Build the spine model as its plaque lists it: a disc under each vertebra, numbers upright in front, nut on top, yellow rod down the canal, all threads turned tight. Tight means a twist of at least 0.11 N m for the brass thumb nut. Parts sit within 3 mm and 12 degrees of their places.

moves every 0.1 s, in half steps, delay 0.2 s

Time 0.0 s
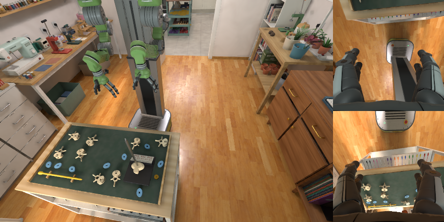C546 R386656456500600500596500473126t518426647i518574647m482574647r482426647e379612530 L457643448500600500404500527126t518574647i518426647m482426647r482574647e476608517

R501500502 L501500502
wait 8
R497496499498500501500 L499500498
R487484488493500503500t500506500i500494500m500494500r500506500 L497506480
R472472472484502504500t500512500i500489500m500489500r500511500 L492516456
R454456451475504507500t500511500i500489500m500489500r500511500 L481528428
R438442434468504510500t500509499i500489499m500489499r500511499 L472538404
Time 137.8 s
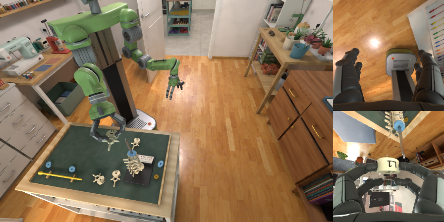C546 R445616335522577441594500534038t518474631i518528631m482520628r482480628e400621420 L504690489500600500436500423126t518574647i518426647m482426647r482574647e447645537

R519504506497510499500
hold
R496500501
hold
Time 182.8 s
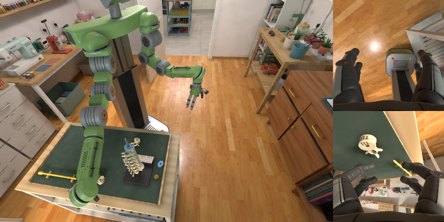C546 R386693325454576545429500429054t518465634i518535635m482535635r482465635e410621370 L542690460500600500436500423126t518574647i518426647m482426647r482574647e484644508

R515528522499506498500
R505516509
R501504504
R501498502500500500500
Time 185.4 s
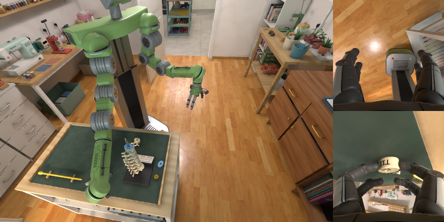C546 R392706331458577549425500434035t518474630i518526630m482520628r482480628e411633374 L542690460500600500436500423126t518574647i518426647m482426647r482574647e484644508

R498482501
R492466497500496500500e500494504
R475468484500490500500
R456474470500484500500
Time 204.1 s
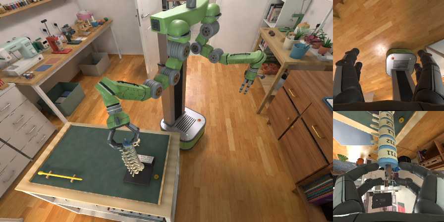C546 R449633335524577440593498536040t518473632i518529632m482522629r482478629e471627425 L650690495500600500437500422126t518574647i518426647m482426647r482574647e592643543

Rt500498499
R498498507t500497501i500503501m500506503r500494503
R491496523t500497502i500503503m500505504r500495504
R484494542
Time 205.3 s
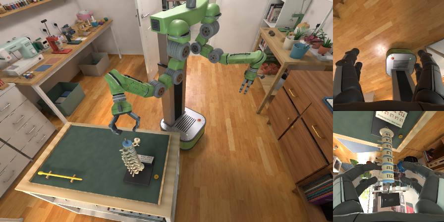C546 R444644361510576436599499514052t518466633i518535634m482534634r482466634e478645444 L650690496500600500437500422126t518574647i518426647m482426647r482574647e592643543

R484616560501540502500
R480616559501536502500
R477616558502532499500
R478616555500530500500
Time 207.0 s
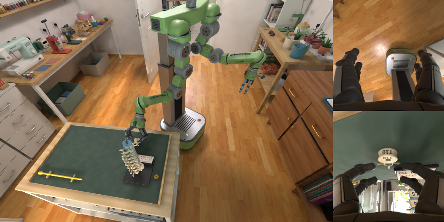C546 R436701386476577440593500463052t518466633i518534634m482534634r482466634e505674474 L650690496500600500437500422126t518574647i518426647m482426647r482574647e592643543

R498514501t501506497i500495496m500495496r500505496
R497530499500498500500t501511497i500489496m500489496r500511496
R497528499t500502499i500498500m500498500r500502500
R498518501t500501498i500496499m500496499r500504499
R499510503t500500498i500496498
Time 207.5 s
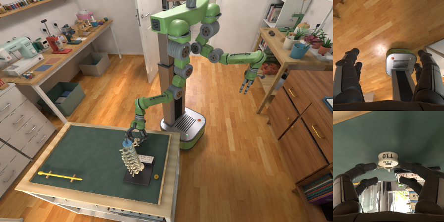C546 R436705385476577440593500463040t519473631i518529631m482528631r482472631e505675474 L650690496500600500437500422126t518574647i518426647m482426647r482574647e592643543

Rt500503498i500495496m500496496r500504496
Rt500508499i500492497m500492497r500508497
hold
Rm500496499r500504499
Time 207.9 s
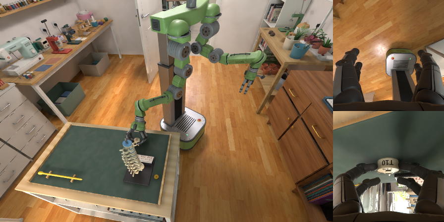C546 R435707386476577440593500463039t519472630i518527630m482525629r482475630e505675474 L650690496500600500437500422126t518574647i518426647m482426647r482574647e592643543

hold
hold
hold
hold
hold
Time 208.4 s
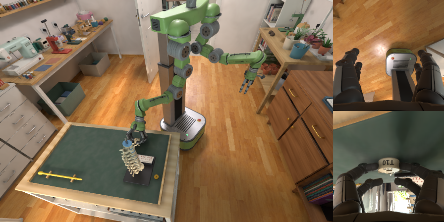C546 R435707386476577440593500463037t519474631i518528631m482520628r482480628e505675474 L650690496500600500437500422126t518574647i518426647m482426647r482574647e592643543

R500500500
hold
R500500500
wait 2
R500482500
R501462497
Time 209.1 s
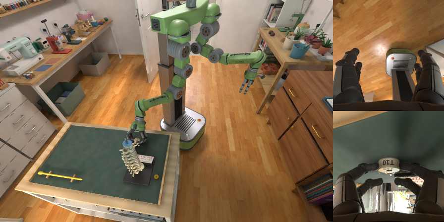C546 R435707385476577440593500463037t519474631i518528631m482520628r482480628e505675474 L650690496500600500437500422126t518574647i518426647m482426647r482574647e592643543

R504438483500498500500
R508418469t500504498i500494499m500502501r500498501
R508398454500496500500t500503498i500495499
R506386448499494498500i500496499m500503501r500497501
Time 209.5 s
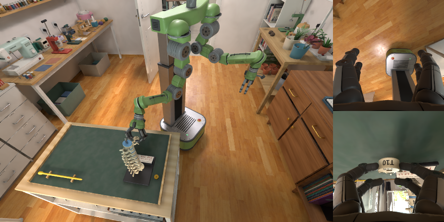C546 R436694381477577440593500464037t519474631i518528631m482520628r482480628e502673470 L650690496500600500437500422126t518574647i518426647m482426647r482574647e592643543

R502378450499494498500i500495499m500502501r500498501
R498374456500494500500
R494372462500494500500
R493372464500494500500
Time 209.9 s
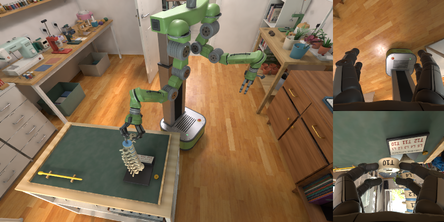C546 R437668370479577439595500468038t519474630i518529631m482523629r482477629e492663457 L650690495500600500437500422126t518574647i518426647m482426647r482574647e592643543

R492370467500492500500
R492370469499492498500
R495372465499494498500
R500376461498492501500
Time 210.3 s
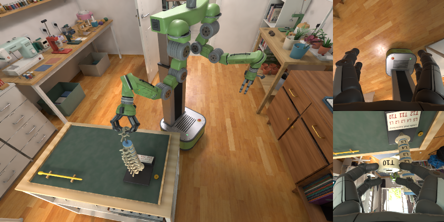C546 R436640362483577438596500473038t519474630i518529631m482523629r482477630e482646444 L650690495500600500437500422126t518574647i518426647m482426647r482574647e592643543

R511394451498492501500
R521420438498494501500
R534454425498494501500
R542484420498494501500i500493499m500499500r500501500
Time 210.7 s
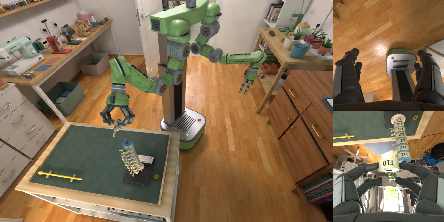C546 R438618351486577437598500478038t519474630i518529631m482523629r482477630e477626432 L650690496500600500437500422126t518574647i518426647m482426647r482574647e592643543

R539500434498496501500i500493498
R529506457498498501500t500504498i500492497m500498499r500502499
R513504482t500505498i500492497m500498499r500502499
R503500497m500498499r500502499
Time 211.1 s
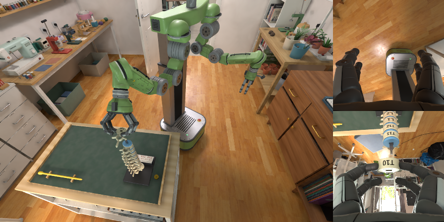C546 R446616336488577437598500481038t519474630i518528631m482522629r482478629e480622424 L650690495500600500437500422126t518574647i518426647m482426647r482574647e592643543

hold
hold
hold
hold
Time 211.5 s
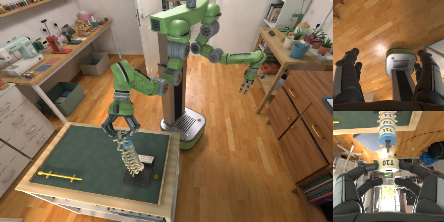C546 R446617335488576437598500481038t519474630i518528631m482521628r482479629e480622423 L650690496500600500437500422126t518574647i518426647m482426647r482574647e592643543

hold
R500498504
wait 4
R500498504
Re491510488
hold
hold
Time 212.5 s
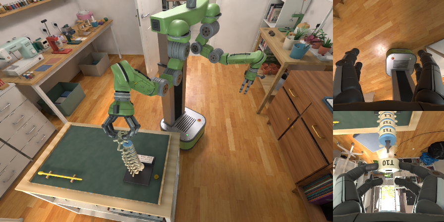C546 R446617335488576436598500482038t519474630i518528631m482520628r482479629e480623423 L650690496500600500437500422126t518574647i518426647m482426647r482574647e592643543

hold
R500506504496504501500
R498516507493508503500
R498524507492506501500
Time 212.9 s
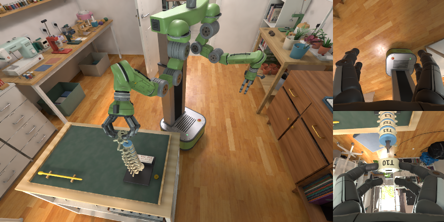C546 R446617335488576436598500481038t519474630i518528631m482520628r482479629e480625423 L650690495500600500437500422126t518574647i518426647m482426647r482574647e592643543

R498528505494504500500
R500530504
R500530504
R500532504
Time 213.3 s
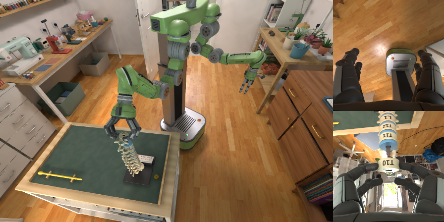C546 R446623336484573433597500477038t519474630i518528631m482520628r482480629e482632426 L650690496500600500437500422126t518574647i518426647m482426647r482574647e592643543

R500528504
R500516504
hold
hold
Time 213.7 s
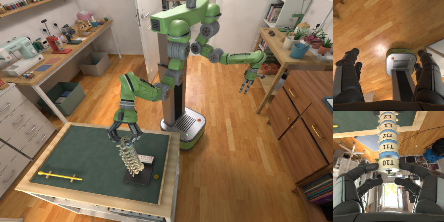C546 R446630336484573433597500477038t519474630i518528631m482520628r482480629e483636427 L650690495500600500437500422126t518574647i518426647m482426647r482574647e592643543

Ri501493498
Rt500500503i501498504m500505506r500495506
Rt500486513i500515514m500522516r500478516
Rt500469517i500534516m500541519r500459519
Rt500457513i500542511m500545512r500455512
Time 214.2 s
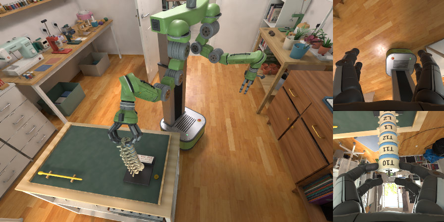C546 R446629336484573433597500477043t519471635i518531636m482527635r482473635e483636427 L650690496500600500437500422126t518574647i518426647m482426647r482574647e592643543

Rt500467504m500530503r500470503
R501498502i500515499m500513499r500487499
Rt500493499i500505499m500507499r500493499
Ri500502499r500495499
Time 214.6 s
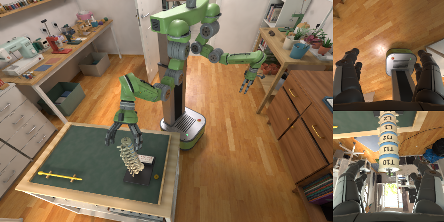C546 R446630336484573433597500477124t519430648i518571648m482568648r482431648e483636427 L650690495500600500437500422126t518574647i518426647m482426647r482574647e592643543

hold
R500498506t500505500i500498500m500497500r500503500
R505496524t500511500i500492500m500491500r500509500
R510494543t500511500i500488500m500489500r500512500
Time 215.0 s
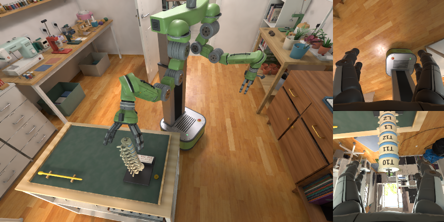C546 R446630336484573433597500477126t519426647i518574647m482574647r482426647e483636428 L650690496500600500437500422126t518574647i518426647m482426647r482574647e592643543

R512492560t500509499i500489499m500490499r500511499
R514496565500502500500t500506499i500490499m500490499r500511499
R516516560504510499500t500505500i500489500m500489500r500511500
R519542550506520498500t500505500i500488500m500488500r500512500
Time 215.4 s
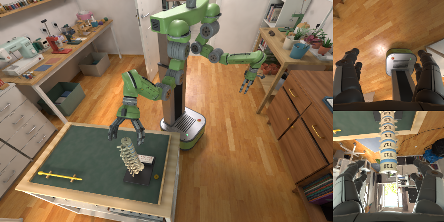C546 R448629345484572433597500476105t519439647i518561647m482561647r482440647e485640434 L650690496500600500437500422126t518574647i518426647m482426647r482574647e592643543

R525572538509532496500t500506500i500488500m500488500r500513500
R533594524511544496500t500507500i500488500m500488500r500512500
R540600508512552493500t500508500i500488500m500488500r500512500
R544598496512554493500t500509500i500488500m500488500r500512500
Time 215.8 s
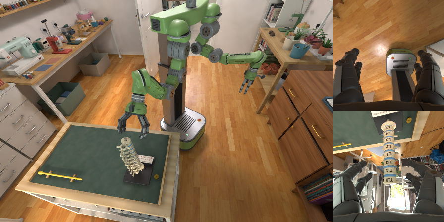C546 R453641355473576440591500459085t519446647i518547647m482548647r482454646e494650441 L650690496500600500437500422126t518574647i518426647m482426647r482574647e592643543

R543594484510554492500t500509500i500488500m500488500r500512500
R543592473509554490500t500509500i500488500m500488500r500512500
R542588458509552490500t500509500i500490500m500490500r500505500
R538588447507550489500t500512500i500495500m500495500r500505500
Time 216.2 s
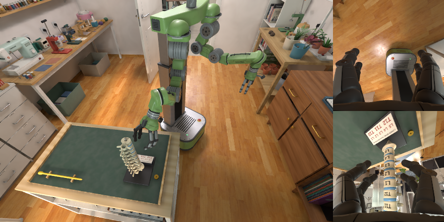C546 R462663353458582462567500426061t519456647i518534647m482534647r482467647e503654439 L650690495500600500437500422126t518574647i518426647m482426647r482574647e591643543

R529588435505546490500t500512500i500496500m500496500r500503500
R520588428503542490500t500505500i500498500r500501500
R507586429501534491500t500503499i500492498m500492498r500508498
R497580437499526492500t500503500i500499500m500499500r500501500
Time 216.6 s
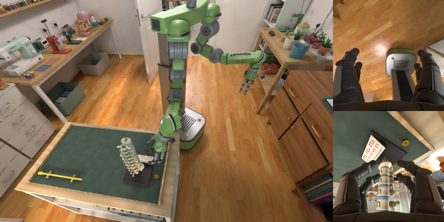C546 R469683341453587484535501406040t519470647i518526647m482526647r482473647e506647423 L650690495500600500437500422126t518574647i518426647m482426647r482574647e591643543

R493562460498514494500t500503500i500498500m500498500r500502500
R496540484497504497500t500506499i500495499m500494499r500505499
R497520497t500501500i500501500m500501500r500499500
R498504501497500499500t500501500i500503500m500503500
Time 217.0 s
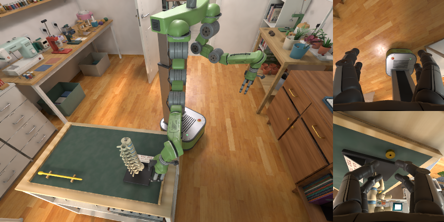C546 R469700329455589492519501402032t519474647i518522646m482522646r482477646e505639411 L650690495500600500437500422126t518574647i518426647m482426647r482574647e591643544

Rm500505501r500496501
R499498503i500503501
hold
hold
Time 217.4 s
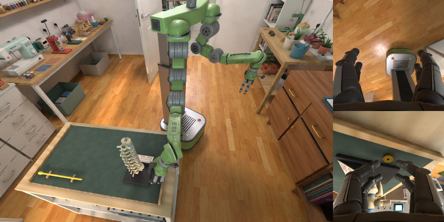C546 R469701329455589492519500402033t519475646i518524646m482524646r482476646e505639411 L650690496500600500437500422126t518574647i518426647m482426647r482574647e591643544

hold
R499508503t500505500i500494500m500494500r500505500
R499520503t500511500i500489500m500490500r500510500
R499518503t500503499i500495499m500495499r500505499
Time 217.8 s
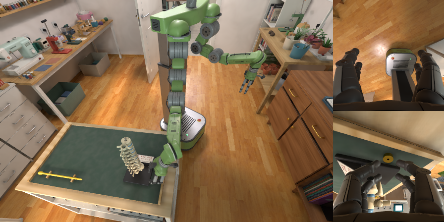C546 R469702329455589492519500402033t519475646i518525647m482524647r482476646e505639411 L650690496500600500437500422126t518574647i518426647m482426647r482574647e591643544

R499510503t500501500i500498500m500499500r500501500
Rt499500500m500497500r500503500
Rt500503499i500495499m500496499r500504499
Rt500507498i500490497m500491497r500509497
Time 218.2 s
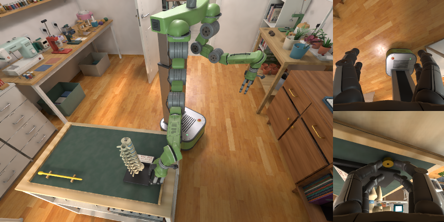C546 R469705329455589491519500402022t518480646i518519646m482518647r482482646e505639411 L650690496500600500437500422126t518574647i518426647m482426647r482574647e591643544

Rt500507498i500489497m500491497r500509497
Rr500506498
Ri500490497
Rt500507498i500489497m500498499r500502500
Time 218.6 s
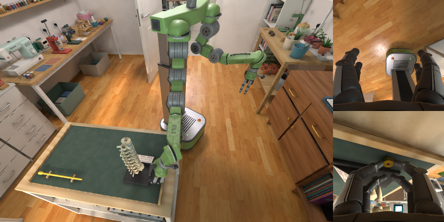C546 R469705329455589491519500402019t518482646i518518646m482509644r482490644e505639411 L650690495500600500437500422126t518574647i518426647m482426647r482574647e591643544

hold
R500498504
R501484504
R503466503500496500500
R515452499500486500500t500505499i500492498m500502502r500498501
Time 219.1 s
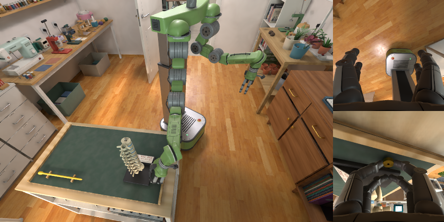C546 R469705329455589492519500402018t518483646i518517646m482507643r482492644e505639411 L650690496500600500437500422126t518574647i518426647m482426647r482574647e591643544

R528448500500474500500t500503499i500494498m500504502r500496501
R541442501500460500500
R548438508500450500500
R547440516500446500500t500505498
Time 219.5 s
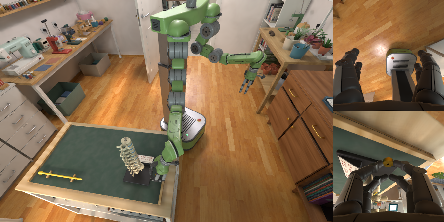C546 R473695329457589485533500406019t518482647i518517647m482510645r482490644e507642416 L650690495500600500437500422126t518574647i518426647m482426647r482574647e591643544

R541446523500444500500t500506498i500493498m500499500r500501500
R528452528500442500500t500507498i500492497m500497499r500503499
R514460531500442500500i500490497
R498470529502446499500t500508497i500489496m500496498r500504498
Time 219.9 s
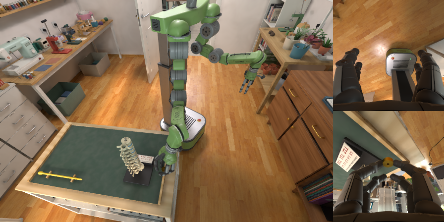C546 R483683332467589468569500427019t518482646i518517647m482511645r482489645e508648427 L650690496500600500437500422126t518574647i518426647m482426647r482574647e591643544

R486476520502452499500
R483484513500466500500
R488490507500478500500r500501500
R495494504500488500500t500505498i500492497m500503501r500497501
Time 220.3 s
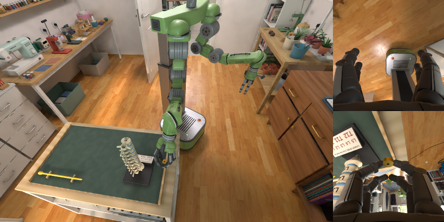C546 R483676336481589458591500458018t518483646i518517647m482507643r482492643e505651433 L650690496500600500437500422126t518574647i518426647m482426647r482574647e591643543

Rt500503499i500494498m500505502r500495502
R499498503
Rt500504499
R499496503i500495499
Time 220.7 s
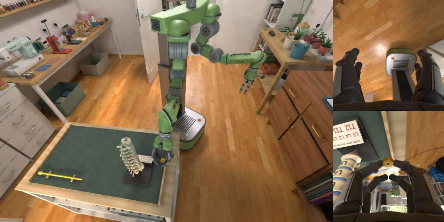C546 R482676337484589457594500465019t518482646i518517646m482510644r482489644e504651433 L650690495500600500437500422126t518574647i518426647m482426647r482574647e592643543

R499490503e499492498 L499492503e500494500
R499478503e499480498 L499480503e502480499
R499466503e499466498 L501468502e502468499
R500456504e499458498 L501458502e502458499
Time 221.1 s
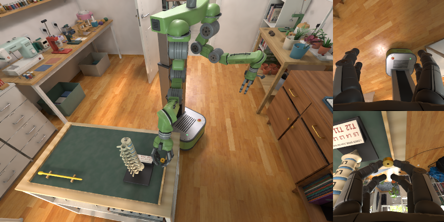C546 R482675336484589457594500465019t518482647i518518647m482512645r482488645e504649433 L650688495500600500437500422126t518574647i518426647m482426647r482574647e591641543

R501446504e499452498 L500446504e502452499
R501444502e500450496 L500446504e502450499
R501448502e499452496 L499450503e502452499
R499454503e499456498 L499456503e502456499
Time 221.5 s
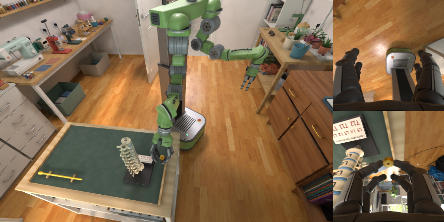C546 R482663337484589457594500465019t518482647i518518647m482512645r482487645e504639433 L650677496500600500437500422126t518574647i518426647m482426647r482574647e592631543

R499454503e499456498 L501456502e502458499
R499456503e499458498 L501458502e502458499
R501458504e500458500 L499460503e500458500
R501454504e500456500 L499458503e500458500
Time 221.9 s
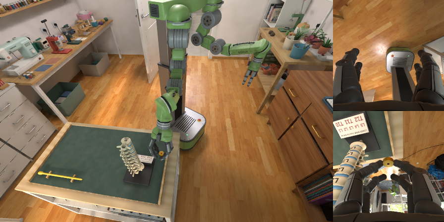C546 R482654336484589457594500465019t518482647i518518647m482512645r482487645e504629433 L650668495500600500437500422126t518574647i518426647m482426647r482574647e592622543

R499454503e499456498 L500458504e500458500
R499456503e499458498 L500458504e502458499
R500460504e500460500 L499460503e502460499
R501466502e500462500 L501466502e502464499
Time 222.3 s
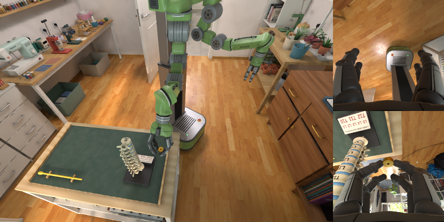C546 R482644337484589457594500465019t518482647i518518647m482512645r482487645e504620433 L650658496500600500437500422126t518574647i518426647m482426647r482574647e592612543

R501478502e500472500 L501480502e500476500
hold
hold
hold
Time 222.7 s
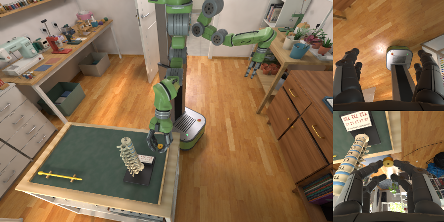C546 R482639336484589457594500465019t518482647i518518647m482512645r482487645e504614433 L650653495500600500437500422126t518574647i518426647m482426647r482574647e592607543

hold
hold
R490482502500488500500
R478466498500476500500
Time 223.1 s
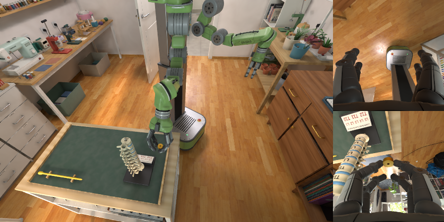C546 R482639336484589457594500465019t518482647i518518647m482512645r482487645e504614433 L650653495500600500437500422126t518574647i518426647m482426647r482574647e591607543

R466450494499460498500
R454440492500448500500
R445434491500440500500
R440436493500438500500i500492498m500499500r500501500
